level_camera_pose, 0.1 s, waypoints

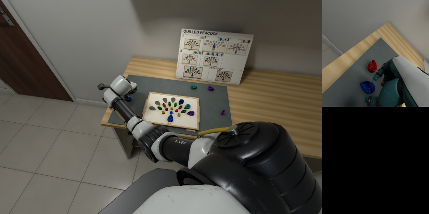R -182 662 573, 0 100 0, -1 0 100, 21, tips 15 21 124, 15 72 125, 7 44 74, -10 40 66, -22 39 59. Base. Head -40 52. Camera 700, 1 80 60, 100 -1 0
R455665393500600500499500600021t500500500i500500500m500500500r500500500l500500500 B500500500 E500500

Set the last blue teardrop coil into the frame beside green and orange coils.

R455668393500600500499500600021i500499500 E502500
